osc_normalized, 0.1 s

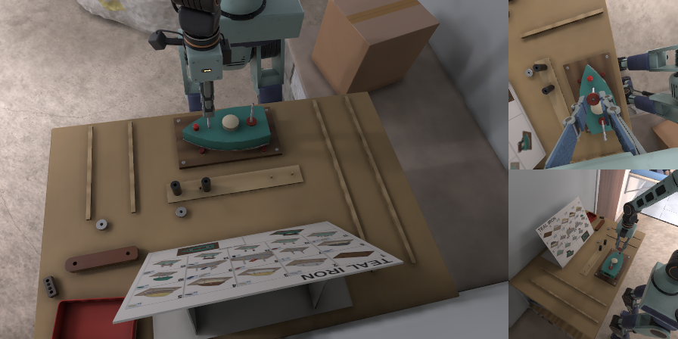R 323 -122 153, 0 0 -100, -100 1 0, 26. Base. Camera 795 -154 747, -43 16 -89, 20 98 7

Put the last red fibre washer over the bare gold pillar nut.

[0.000, 0.000, -0.057, 0.000, 0.000, 0.000, 0.74, 0.000, 0.000, 0.000]
